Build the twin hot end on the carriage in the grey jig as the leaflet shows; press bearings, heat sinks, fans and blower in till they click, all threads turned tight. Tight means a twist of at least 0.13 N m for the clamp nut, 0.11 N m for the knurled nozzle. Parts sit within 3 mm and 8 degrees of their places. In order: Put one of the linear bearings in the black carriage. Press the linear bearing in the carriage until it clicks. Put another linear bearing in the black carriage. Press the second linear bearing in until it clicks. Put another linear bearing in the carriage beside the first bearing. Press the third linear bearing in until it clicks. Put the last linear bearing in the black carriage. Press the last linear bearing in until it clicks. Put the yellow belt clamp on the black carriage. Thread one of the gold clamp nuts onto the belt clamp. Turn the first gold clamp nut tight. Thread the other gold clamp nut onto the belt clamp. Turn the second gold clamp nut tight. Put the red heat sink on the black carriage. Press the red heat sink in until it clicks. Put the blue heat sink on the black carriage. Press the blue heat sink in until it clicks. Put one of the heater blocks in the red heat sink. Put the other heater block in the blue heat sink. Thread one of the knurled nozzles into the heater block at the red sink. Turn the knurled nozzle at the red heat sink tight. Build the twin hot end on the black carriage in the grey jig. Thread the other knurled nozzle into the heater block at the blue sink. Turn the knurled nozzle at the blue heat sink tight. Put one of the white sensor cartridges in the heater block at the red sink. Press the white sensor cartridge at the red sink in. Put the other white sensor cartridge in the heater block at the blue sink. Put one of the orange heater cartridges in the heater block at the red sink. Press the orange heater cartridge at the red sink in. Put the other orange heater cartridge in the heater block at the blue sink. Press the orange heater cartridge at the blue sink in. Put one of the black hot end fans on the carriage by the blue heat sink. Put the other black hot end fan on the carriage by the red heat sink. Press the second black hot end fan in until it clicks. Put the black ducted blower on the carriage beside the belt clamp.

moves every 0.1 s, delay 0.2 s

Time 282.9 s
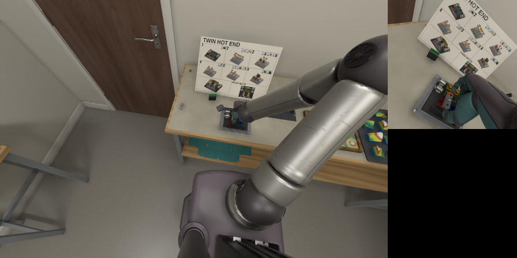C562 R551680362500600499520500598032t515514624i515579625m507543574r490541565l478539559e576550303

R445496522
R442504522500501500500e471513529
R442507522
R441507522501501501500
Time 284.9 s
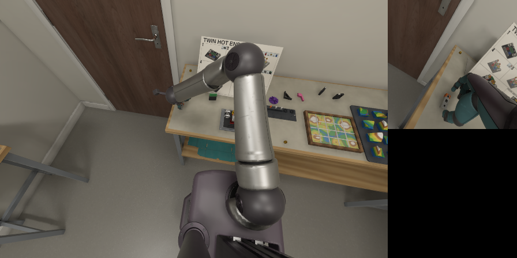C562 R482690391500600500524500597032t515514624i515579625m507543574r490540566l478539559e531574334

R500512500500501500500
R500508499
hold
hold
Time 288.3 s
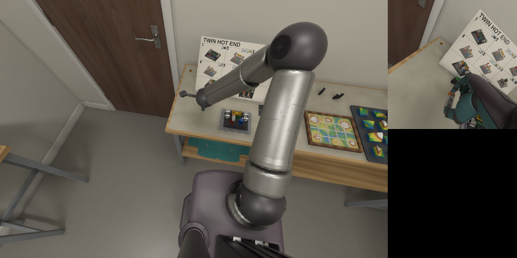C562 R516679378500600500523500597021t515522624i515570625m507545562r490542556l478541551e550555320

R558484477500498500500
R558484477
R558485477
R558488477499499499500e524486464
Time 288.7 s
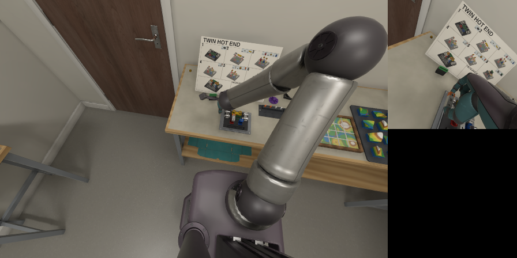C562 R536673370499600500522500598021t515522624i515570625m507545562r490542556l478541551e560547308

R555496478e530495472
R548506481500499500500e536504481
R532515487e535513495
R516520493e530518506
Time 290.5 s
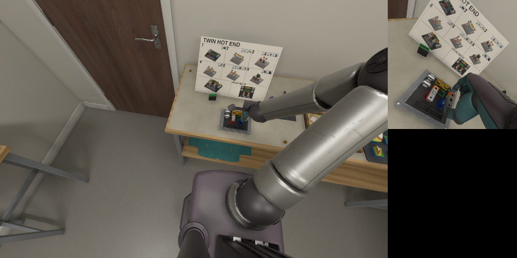C562 R563678361501600500520500598021t515522624i515570625m507545562r490542556l478541551e580548297

R500505499
R500505499
R501505499
R500505499
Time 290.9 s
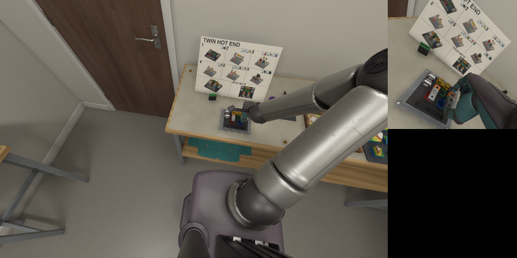C562 R563680361501600500520500598021t515522624i515570625m507545562r490542556l478541551e582550298

R500505499
R500505499
Rt503521495r500501499
R500502499
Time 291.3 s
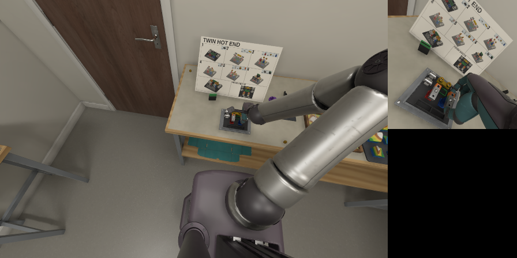C562 R563682361501600500520500598021t515522624i515570625m507545562r490542556l478541551e583552300

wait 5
R499500498
hold
hold
hold
Rt500511498i501489498
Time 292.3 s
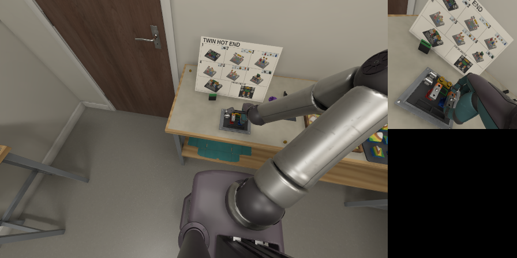C562 R563683361501600500520500598021t516522624i515570625m507545562r490543556l478541551e584553301

Rt500499500i500499500
Rt500498500i500502500
Rt500496500i500504500
Rt500496500i500504500
hold
Rm500499503r500499502l500499502
Rt500499500i500501500m500498507r500499504l500499503
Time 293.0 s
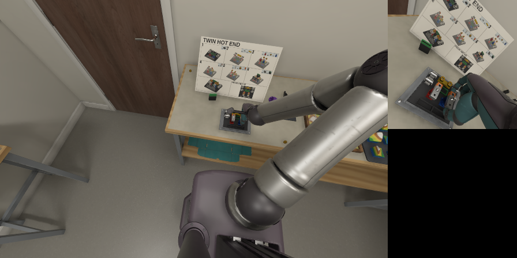C562 R562683360501600500520500598026t515519624i515575625m507545562r490543556l478541551e584553301

Rt500499500m500499508r500497505l501497504
Ri500501500m500499507r500499506l501499505
R500493499m500500505
R500483499r500500504l500500503
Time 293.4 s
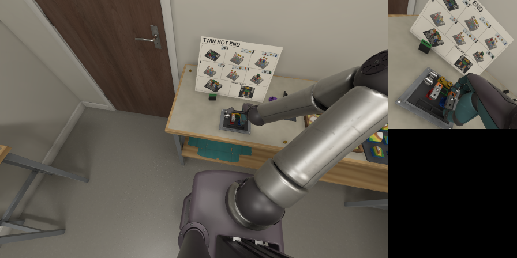C562 R562683360501600500520500598028t515517624i515576625m507544569r490540560l479539555e584553301

R492474502500503500500m500500502
R480468507501508500500r500500502l500500502e456472492
R465470513501513500500e447476501
R454476517501516499500r500500501e448485509
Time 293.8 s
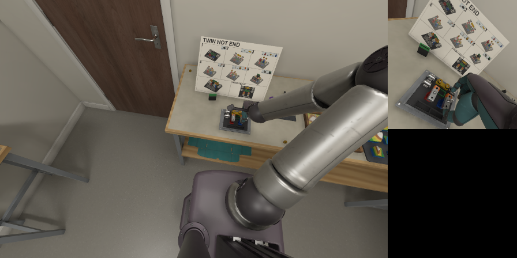C562 R561677361500600500522500597029t515516624i515577625m507543573r490540565l478539558e580548298

R448484519501517499500
R445490519500517500500
R444492519500518500500
R444493518500518500500
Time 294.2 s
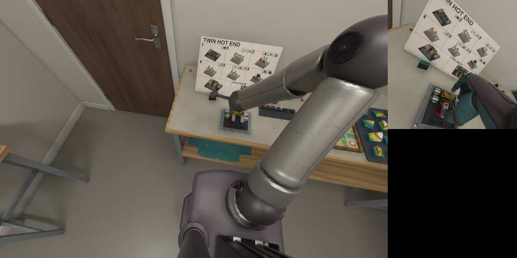C562 R545669368501600501540498591029t515516624i515577625m507543574r490540566l478539559e562542300

R444495518501518500500
R445498518501517500500
R452505516501515500500
R464513511500513500500
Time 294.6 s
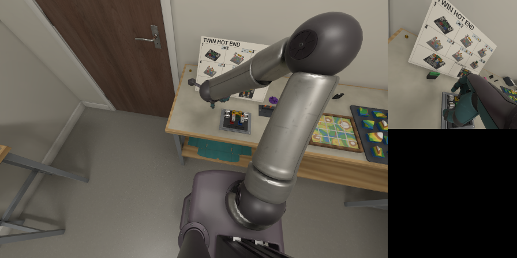C562 R528667374502600501557498582029t515516624i515577625m507543574r490540566l478539559e551546310

R479515506500510500500
R491509503
R498503500
hold
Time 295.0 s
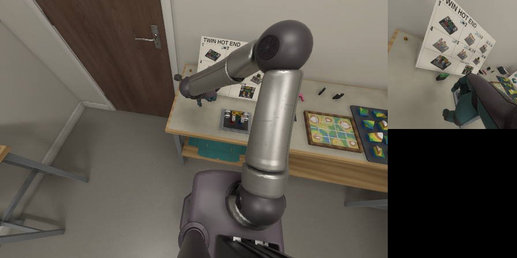C562 R513671379502600501571498570029t515516624i515577625m507543574r490540566l478539559e542554320

hold
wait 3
R502498500
hold
hold
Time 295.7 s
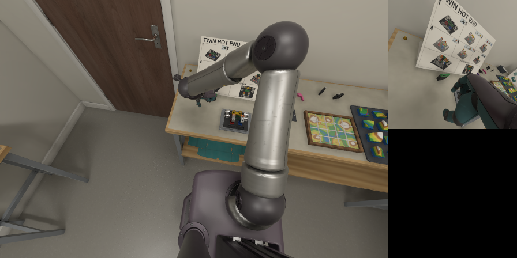C562 R512671379502600501572498570029t515516624i515577625m507543574r490540566l478539559e541555321

hold
B500501500
B504507500
B510519499
B516532499
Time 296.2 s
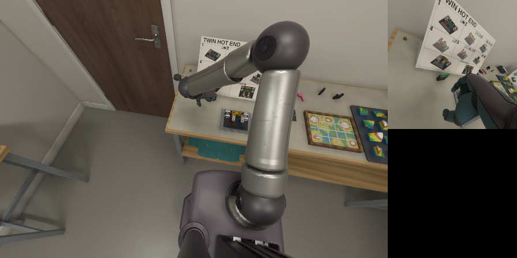C562 R513671379502600501572498570029t515516624i515577625m507543574r490540566l478539559e541555321

B522543499
B525550499
B527553498
B526551498
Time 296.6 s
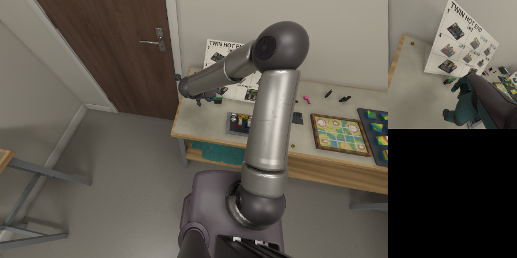C562 R508668382502600501571498570029t515516624i515577625m507543574r490540566l478539559e536552323

B523546499
B518537499
B512524499
B505511500
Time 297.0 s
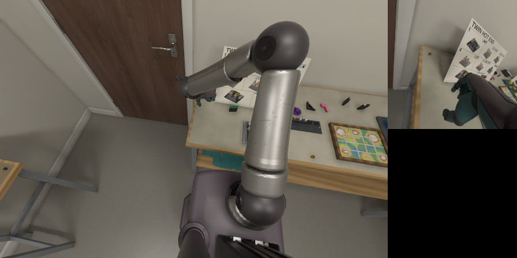C562 R509670379502600501572498569029t515516624i515577625m507543574r490540566l478539559e537554319

hold
hold
hold
hold
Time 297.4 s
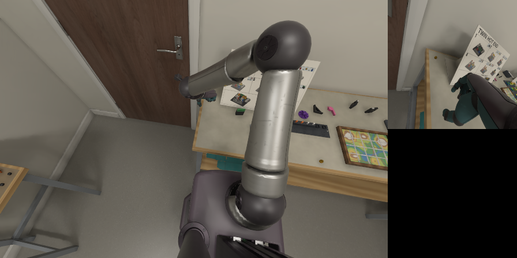C562 R516668378502600501571498570029t515516624i515577625m507543574r490540566l478539559e545551319

hold
hold
hold
R503502511t500503500i500496500
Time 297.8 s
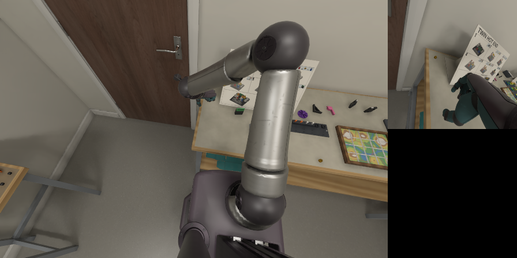C562 R514669379502600501572498569029t515516624i515577625m507543574r490540566l478539559e542553320

R504506525t500505500i500495500
R506510541i500495500
R507513550t500504500i500495500
R508514556t500504500i500496500
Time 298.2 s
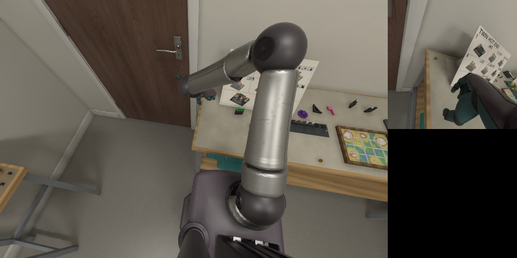C562 R515670383502600501572498569025t515518624i515574625m507543574r490540566l478539559e543555322

R509514558
R510514558t499500500
R511515558t500505499i501493499m500500499r500500499l500500499
R514516557t500502500i500499500m499500501r500500501l501500500
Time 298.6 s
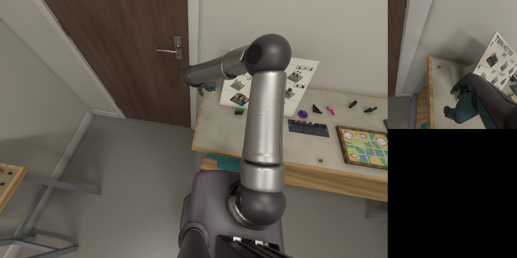C562 R516675398502600501572498569019t515523624i515570625m507543574r490540566l478539559e543567329

R518516555t501507499i501493499m499500500r500500499
R523516550502499500500t500499501i500503501m500500501r500500501l500500501
R526516544
R525514535
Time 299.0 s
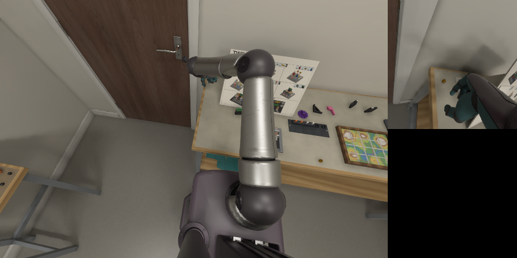C562 R521679420502600500571498570014t515526624i515566625m506543574r490540566l479539559e544581338

R520510525t500499500i499501500
R512505513
R506501505
hold
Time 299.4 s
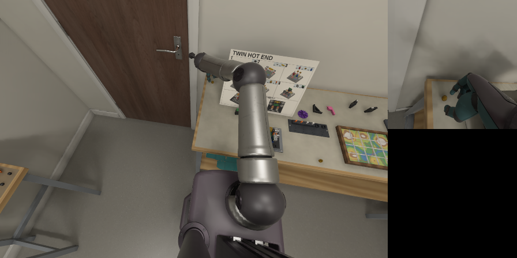C562 R530685436502600501571497571016t515525625i515568626m507543574r490540566l478539560e545594342

hold
hold
R500504499500500501500
R500510499
R500514499
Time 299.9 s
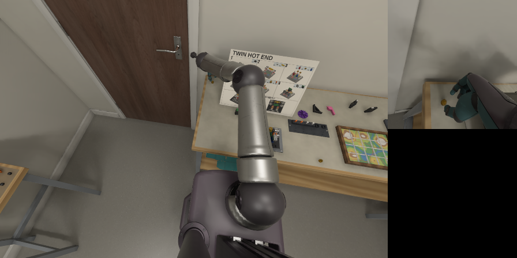C562 R532686438502600502571497571015t515525624i515568626m507543574r490540566l478539560e545595342

R501515499
R501513498
R501510499
R501505499
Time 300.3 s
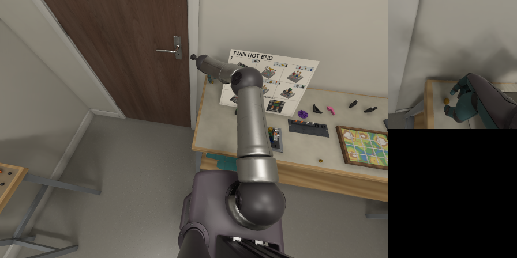C562 R531689438501600502571498571016t515525624i515568626m507543574r490540566l478539560e545599343

hold
hold
hold
hold
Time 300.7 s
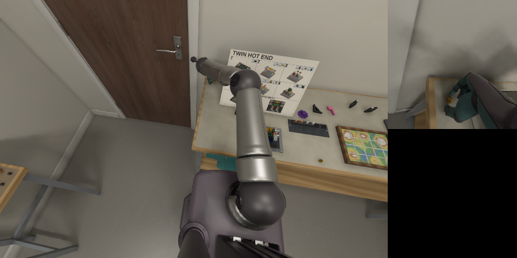C562 R531693438501600502571498571016t515525624i515568626m507543574r490540566l478539560e544601343

Rt500505500i500494500
hold
Rt500505500i501493500
Rt500505500i501493500
Rt500504500i501494500
Rt500504500i501493500
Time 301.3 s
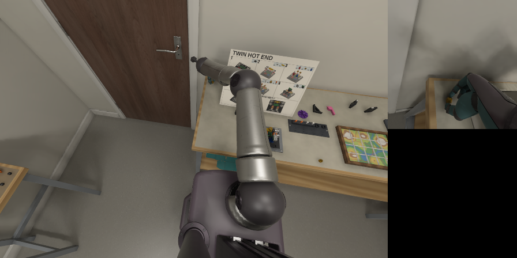C562 R531693438501600502571498571007t515530624i515562626m507543574r490540566l478539560e544601343

Rt500503499i501495498
Rt501510497i502489496m500500498r500500498l501500498
Rt502517494i503484493m500500497r500500497
Rt502518493i503484493m500500497l501500497
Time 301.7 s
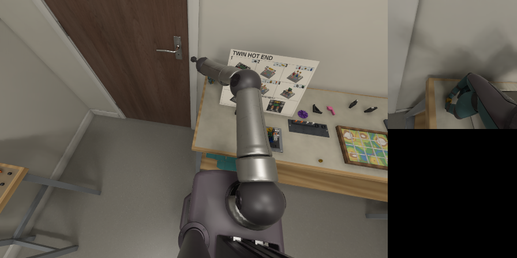C562 R531693438501600502571498571004t515531625i516558626m507543574r490540566l478539560e544600343

Rt501518494i502483493m500500497r500500497l501500497
Rm500500497r500500497
Rm500500497r500500497l500500498
Rt502517494m500500497r500500497l500500498
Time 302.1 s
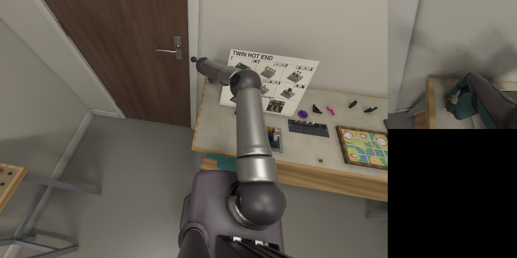C562 R531693438501600502571498571002t515533624i517557626m507543571r490540563l479539557e544601343

hold
Rm500500497r500500497l500501498
R501497498
R500488498m500500497r500501498l500501498
R499477496
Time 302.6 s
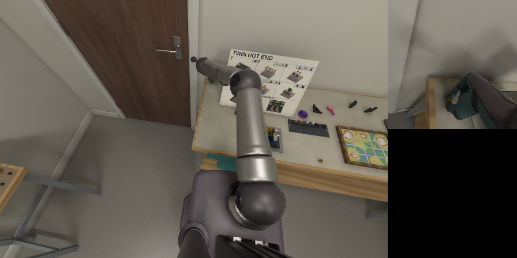C562 R531693438501600502571498571002t515533624i516557625m507544566r491540559l479540553e544601343

R490468488
R480465476t503517495m500501498r499501499l500501499
R471469461
R470475450e495452484
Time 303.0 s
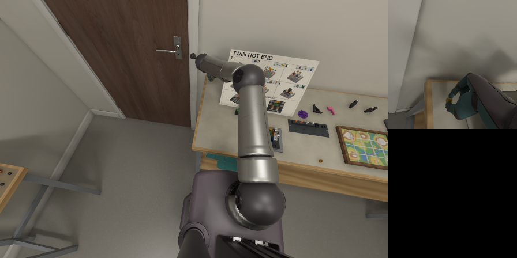C562 R529685436501600502571498571002t515533624i516557625m507544564r491541557l479541552e545595342

R475480442r500501499e495452482
R482483438
R487485436
R489486436499499500500
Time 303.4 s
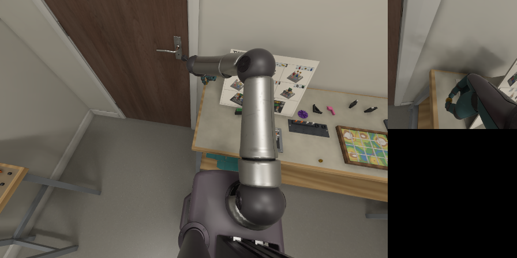C562 R519677419501600503570497571003t516533624i516557625m507545563r490542556l478542551e544578337

R491487443499493500500
R493489451499485500500
R495491458499480500500
R495492461500478500500
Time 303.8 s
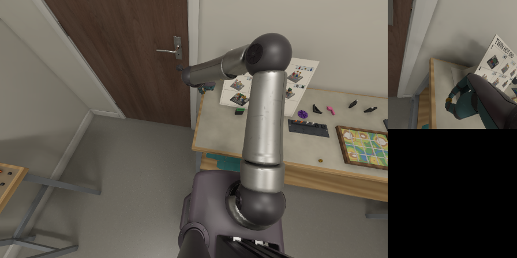C562 R515675399502600502570497572003t516533624i516557625m507545563r490542556l478542551e543565327

R494491462500477500500
R494491462500477500500
R494491462499477500500
R495492462499477500500t501518494r500501500
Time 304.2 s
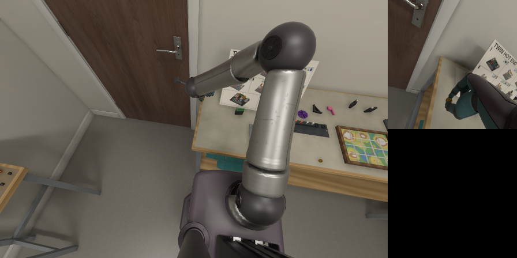C562 R512671383501600503545497589003t516533624i516557625m507545563r490542556l478542551e546555319

R495492463500478500500
R495492465500480501500
R497494476500486501500
R499497488
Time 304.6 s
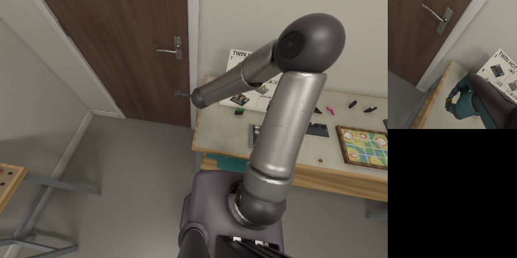C562 R510667371501600503519497598003t516533624i516557625m507545563r490543556l478542551e549546312

hold
hold
hold
B500499500
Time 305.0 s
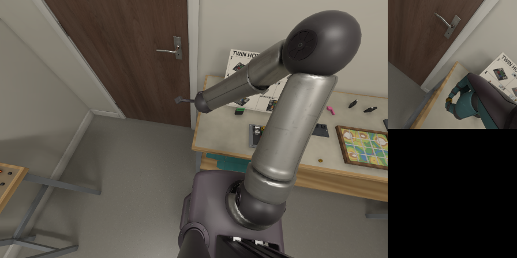C562 R509667367500600503510497599003t516533624i516557625m507545563r490543556l478542551e550543308

B498495500
B495486500
R502499498500500500500 B492476500
B489466500
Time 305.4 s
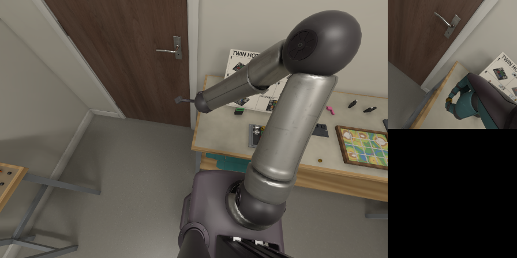C562 R510667367500600503510497599003t516533624i516557625m507545563r490543556l478542551e550543308

B486458500
B483451501
B481445501
B480441500
